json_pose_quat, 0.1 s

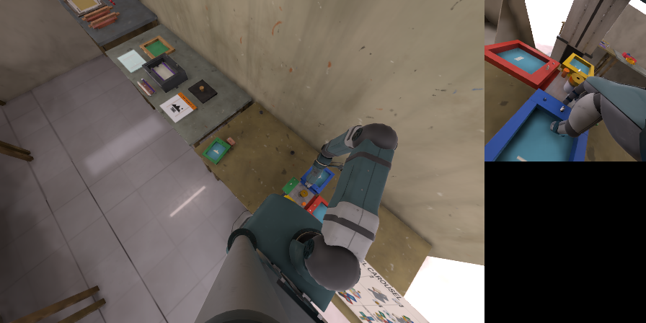R 414 57 924, 0 -24 -97, -100 8 -2, 26, tips 15 18 124, 15 75 125, 6 43 74. Base. Camera -18 210 1852, 27 24 -93, 66 -75 0
{"arm": {"position": [0.414, 0.057, 0.924], "rotation": [0.080, 0.674, -0.729, 0.088], "gripper": 0.026, "thumb": [0.015, 0.018, 0.124], "index": [0.015, 0.075, 0.125], "middle": [0.006, 0.043, 0.074]}, "base": [0.000, 0.000, 0.000]}

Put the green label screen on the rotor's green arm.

{"arm": {"position": [0.415, 0.057, 0.929], "thumb": [0.015, 0.019, 0.124]}}
